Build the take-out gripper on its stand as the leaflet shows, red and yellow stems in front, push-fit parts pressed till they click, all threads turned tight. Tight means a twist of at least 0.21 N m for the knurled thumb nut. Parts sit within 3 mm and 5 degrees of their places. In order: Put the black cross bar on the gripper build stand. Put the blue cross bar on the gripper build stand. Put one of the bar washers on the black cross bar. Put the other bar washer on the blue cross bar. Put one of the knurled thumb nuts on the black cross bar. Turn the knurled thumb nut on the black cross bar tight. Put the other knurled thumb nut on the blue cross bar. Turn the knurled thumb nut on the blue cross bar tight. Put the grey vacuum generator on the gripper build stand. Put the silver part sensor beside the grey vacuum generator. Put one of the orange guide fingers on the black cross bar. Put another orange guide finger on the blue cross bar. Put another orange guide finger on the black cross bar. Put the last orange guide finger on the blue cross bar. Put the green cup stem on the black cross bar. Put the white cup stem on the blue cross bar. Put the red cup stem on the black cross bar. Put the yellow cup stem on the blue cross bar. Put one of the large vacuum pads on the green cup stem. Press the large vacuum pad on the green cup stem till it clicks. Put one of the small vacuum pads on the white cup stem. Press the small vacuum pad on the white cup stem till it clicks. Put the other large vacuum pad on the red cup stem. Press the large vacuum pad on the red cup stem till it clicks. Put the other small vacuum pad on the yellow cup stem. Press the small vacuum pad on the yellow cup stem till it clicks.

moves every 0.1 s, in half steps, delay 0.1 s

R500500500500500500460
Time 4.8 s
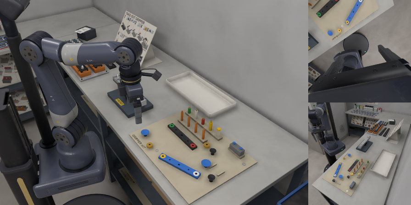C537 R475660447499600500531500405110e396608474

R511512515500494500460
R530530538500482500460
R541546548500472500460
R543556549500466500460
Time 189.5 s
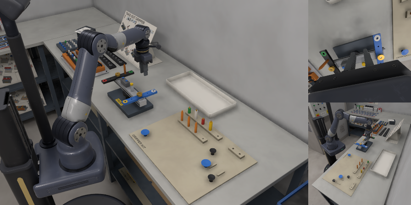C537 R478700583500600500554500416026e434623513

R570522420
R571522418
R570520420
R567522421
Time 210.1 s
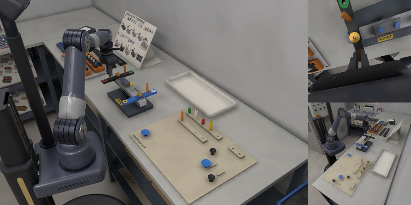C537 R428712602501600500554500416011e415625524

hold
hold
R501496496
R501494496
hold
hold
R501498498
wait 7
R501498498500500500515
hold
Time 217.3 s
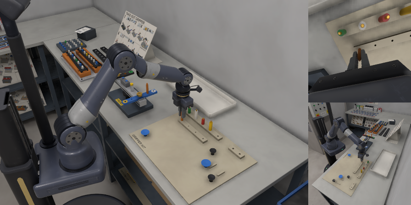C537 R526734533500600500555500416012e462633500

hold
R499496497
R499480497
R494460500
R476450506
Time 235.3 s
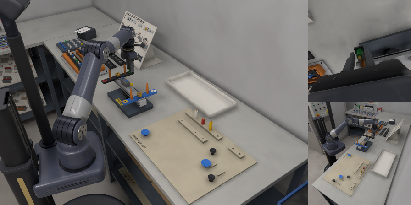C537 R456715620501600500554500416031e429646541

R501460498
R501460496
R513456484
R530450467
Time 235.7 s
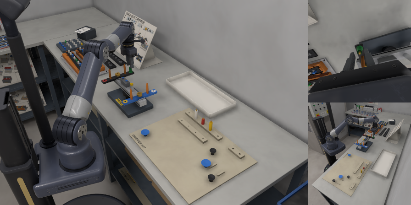C537 R456708621501600500554500416031e429645541

R550464449
R564482435
R573500430
R573508428
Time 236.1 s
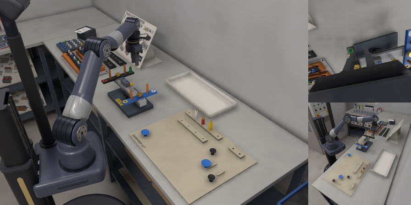C537 R466701611500600500554500416031e433638533

R573514428
R573516428
R571518427
R571518429
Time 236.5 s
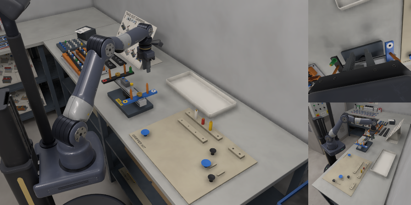C537 R483704595500600500554500416031e439633524

R573520428
R573520430
R573518430
R571518429
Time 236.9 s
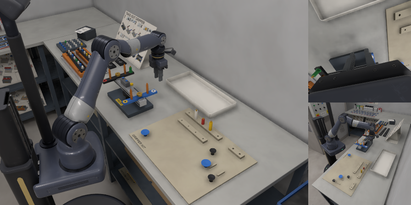C537 R497708582500600500554500416031e446631517

R571518429
R571518427
R571518429
R571518429
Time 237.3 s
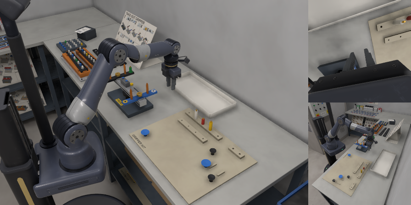C537 R515713564500600500554500416031e453633512

R571520429
R571522427
R568522430
R564524435
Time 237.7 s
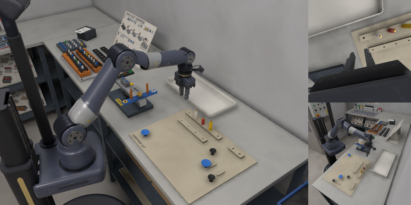C537 R531718549500600500554500416031e462637506

R553526446
R537526461
R520516478
hold
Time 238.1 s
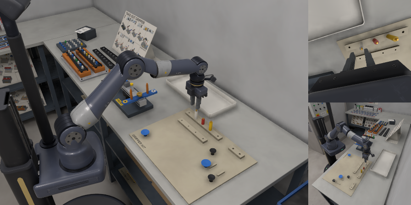C537 R543724538500600500554500416031e470643502

hold
hold
hold
hold
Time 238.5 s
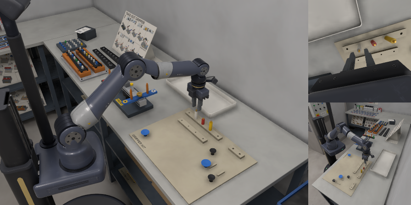C537 R544724537500600500554500416031e471643502

hold
R498498499
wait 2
R498524499
R498550499
R498554499
R498538499
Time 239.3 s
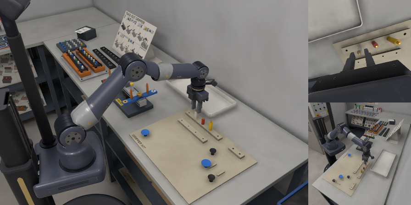C537 R544730537500600500554500416031e472645502

R498520499
hold
hold
R499498497
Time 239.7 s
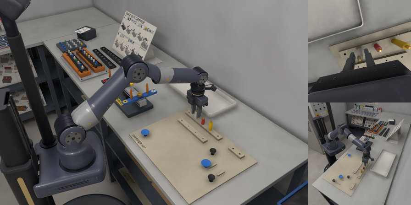C537 R544736537500600500554500416031e473647503

hold
hold
R499498497500500500470
hold
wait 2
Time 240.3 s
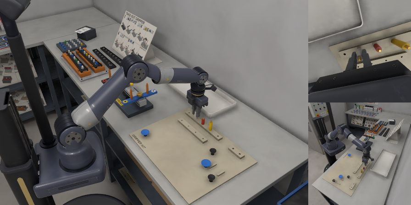C537 R544736537500600500554500416016e473647503

hold
hold
R498488499
R498470499
R487454506
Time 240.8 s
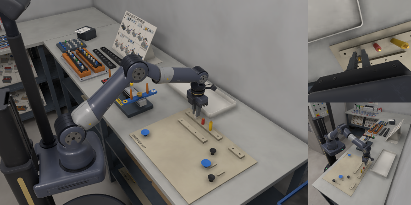C537 R544734537500600500554500416015e473647503

R465448518
R443448529
R428446541
R418448545
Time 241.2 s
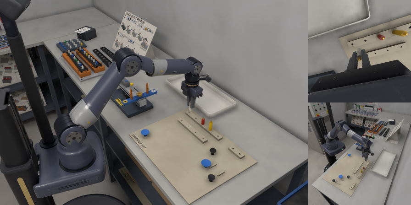C537 R535723542500600500554500416015e467639503

R415450546
R413450546
R415454546
R413454547
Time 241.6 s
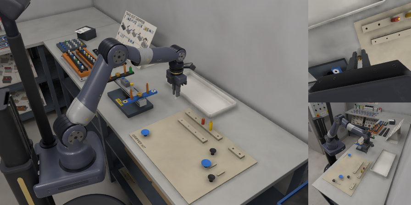C537 R516713553501600500554499416015e454629505

R413458546
R413466546
R415480546
R430498537
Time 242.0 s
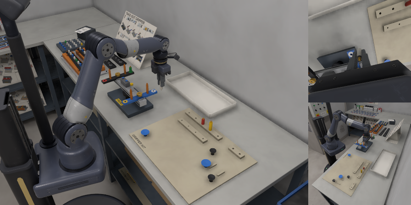C537 R500705562501600499554499416015e442623506

R457522522
R481526510
R492514503
hold
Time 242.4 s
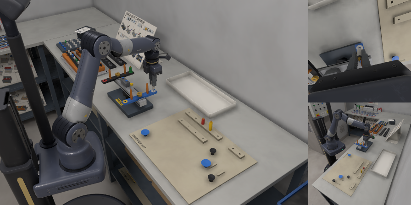C537 R489709568500600499554499416015e438622508

hold
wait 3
R500498496
hold
R501498496
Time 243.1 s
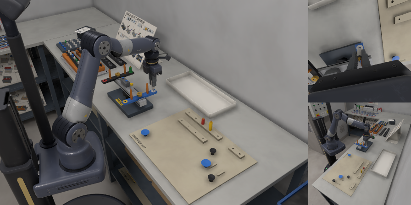C537 R489709568500600500554500416015e438622508

hold
hold
hold
R499502497
R499508497
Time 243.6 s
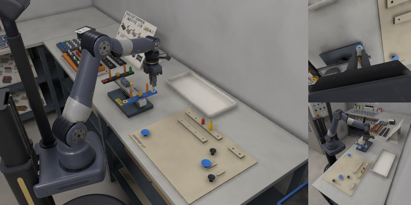C537 R490709568500600500554500416015e438622508

R499510497
R499510497
R499510497
R499510497
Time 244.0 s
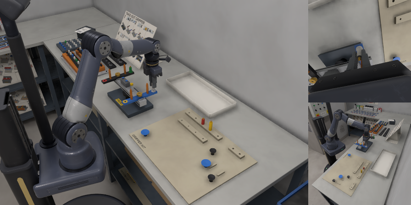C537 R489711568500600500554500416015e438623509

R499508497
R499508497
R499512497
R499516497
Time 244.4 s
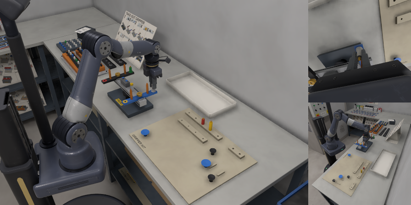C537 R489713568500600500554500416015e438623509

R499520497499500502500
R499524497
R501498498500500500500
hold
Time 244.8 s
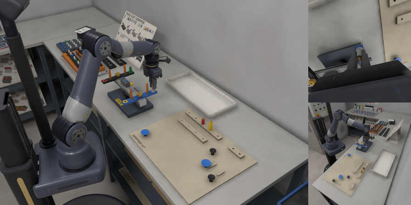C537 R489713568501600500554500416015e439623509

R499498497
hold
hold
hold
R499496497499500502500
R499494497
hold
hold
R499498497500500500500
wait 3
R499498497500500500515
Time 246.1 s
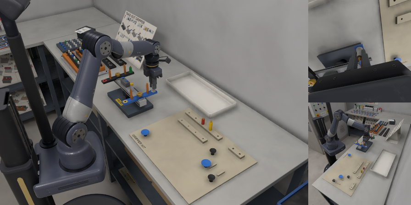C537 R489713568500600499554499416015e439623509

hold
hold
hold
R499492497
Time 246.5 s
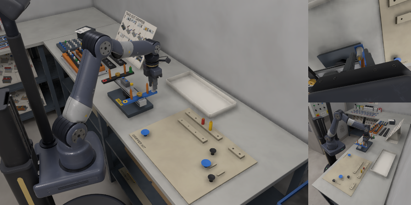C537 R489713568500600499554499416030e439623509

R499474497
R499458497
R501452498502500501500
R507456492
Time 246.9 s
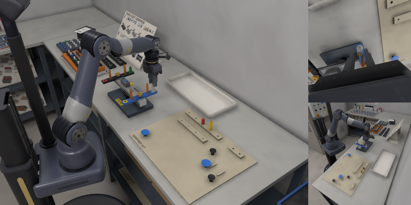C537 R489707568500600500554499416030e437622508

R528456479
R549464463
R569490450
R579518441
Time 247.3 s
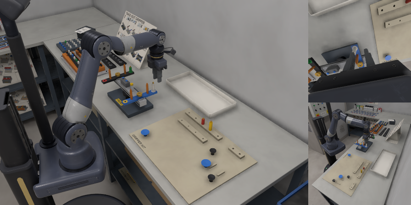C537 R497699563500600500554500416030e439621505

R582532440
R582536440
R578542443
R578542444
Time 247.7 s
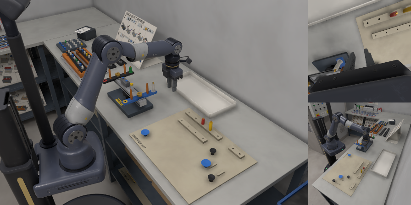C537 R515706550499600500554501416030e449625503

R578542444
R576542442
R576542442
R576544442
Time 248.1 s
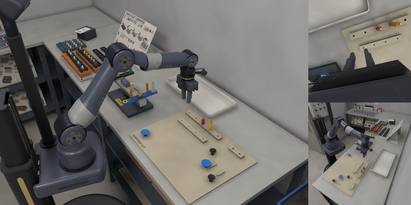C537 R533716538499600500554501416030e460632501

R572544447
R563544454
R549542463
R531532476501502498500
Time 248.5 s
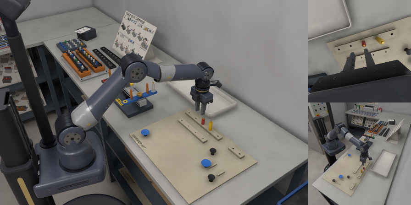C537 R548726527499600500554501416030e473643498

R513514490
hold
hold
hold
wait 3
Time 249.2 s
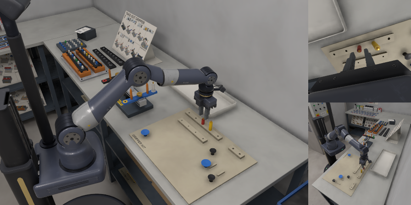C537 R551729525500600500554501416030e476647497

R496498499
hold
R498498499
hold
R500506500
R500526500
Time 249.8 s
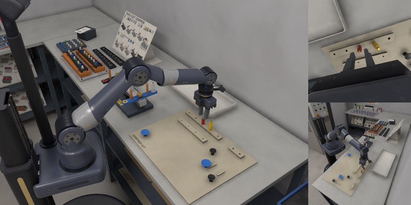C537 R551729525500600500554500416030e476647497

R500542500
R500542500500498500500
R500530500
R499514497
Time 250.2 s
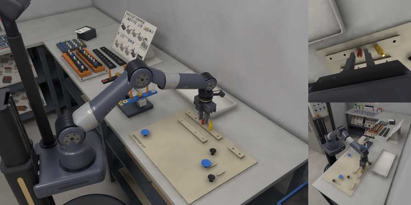C537 R551737526499600500555501416030e478650498

R499502497
hold
hold
R498498499500500500470
hold
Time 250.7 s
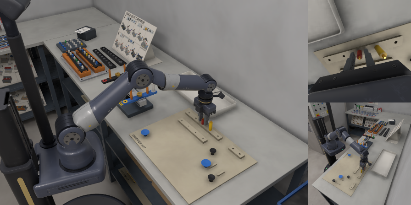C537 R551739526499600500555500416030e478651498

hold
hold
hold
hold
R498490499
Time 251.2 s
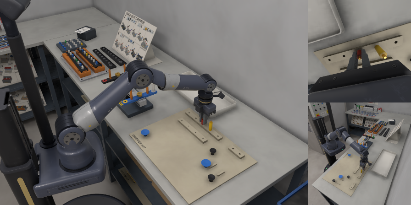C537 R551739526499600500555500416015e478651498

R498472499
R498452499
R496434500
R493418502
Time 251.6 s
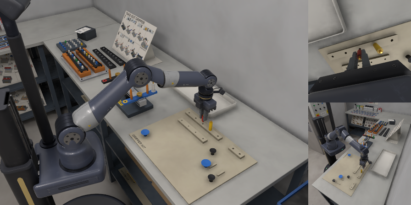C537 R551731526499600500555500416015e477649497

R484404507
R474400511
R462402520
R449410527
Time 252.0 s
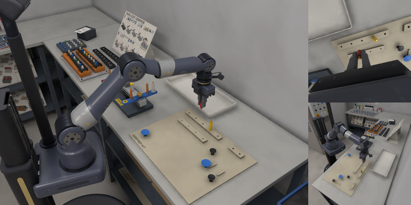C537 R547711528500600500554500416015e471641497

R433426534
R422442540500500500500
R413458547
R408472550
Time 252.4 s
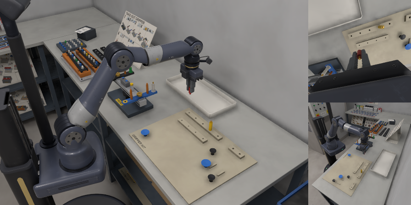C537 R535697535500600500554500416015e460631498

R406482549
R404486548
R402488552
R405488551
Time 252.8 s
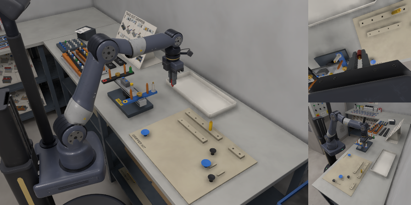C537 R511692548500600500554500416015e446622499

R406488549
R406488549
R403488550
R406488549
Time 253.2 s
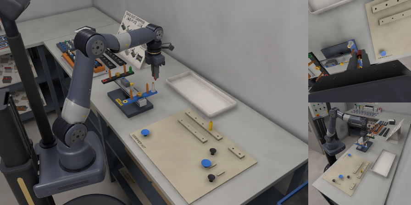C537 R490690559501600500554500416015e434617499

R405488551
R406488549
R406488549
R406488549
